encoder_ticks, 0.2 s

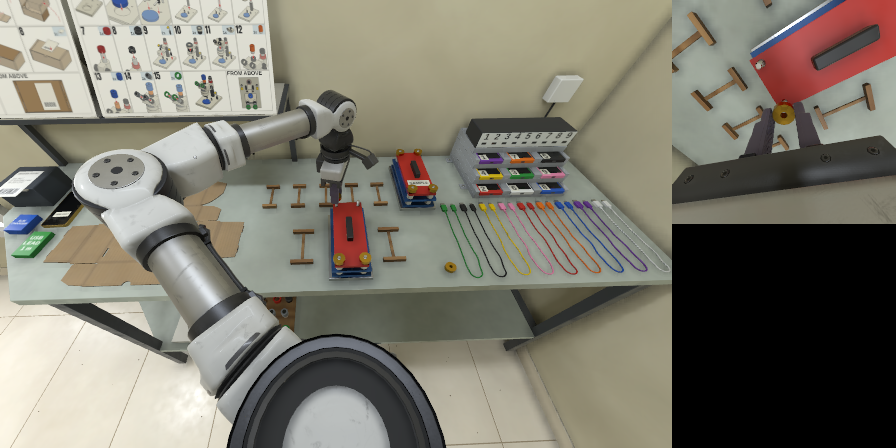R joints -53 104 91 103 76 86 -127, 736 0 109, -1 -1 -100, -97 23 0, 26. Torso joints 584. Base. Head 0 50. Camera 247 0 571, 64 0 -77, 0 -100 0
1449,3229,3082,3224,2914,3025,603,26,584,0,0,2048,2050,2617

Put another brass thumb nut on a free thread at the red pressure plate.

1449,3226,3087,3226,2919,3021,603,17,584,0,0,2048,2052,2617
